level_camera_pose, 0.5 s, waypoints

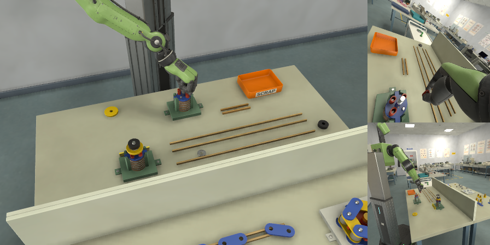R 4 800 924, 3 100 0, 91 -2 -41, 2, tips 16 34 125, 16 58 126, 7 45 65, -10 42 57. Base. Camera 1749, -1 72 69, 100 1 0
R501700481503600500591498459002t500500500i500500500m500500500r500500500 B500500500

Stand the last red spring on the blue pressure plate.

R495698491503600508595500468000t501510497i502491497m500499501
